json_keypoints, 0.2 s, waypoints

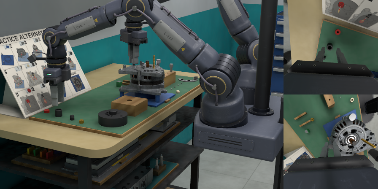R 490 -12 152, 0 -1 -100, -94 33 0, 15. L 590 348 67, 0 0 -100, 20 -98 0, 38. Base. Camera -387 1596 547, 44 -85 -28, -89 -46 1
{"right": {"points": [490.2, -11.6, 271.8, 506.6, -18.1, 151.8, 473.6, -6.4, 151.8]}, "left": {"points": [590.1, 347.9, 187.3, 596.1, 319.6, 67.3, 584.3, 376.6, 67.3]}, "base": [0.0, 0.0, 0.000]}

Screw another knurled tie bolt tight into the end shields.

{"right": {"points": [489.7, -10.9, 271.5, 510.6, -8.4, 151.5, 469.1, -14.9, 151.5]}, "left": {"points": [590.4, 348.2, 186.9, 595.9, 319.7, 66.8, 583.9, 376.7, 66.9]}, "base": [0.0, 0.1, 0.000]}
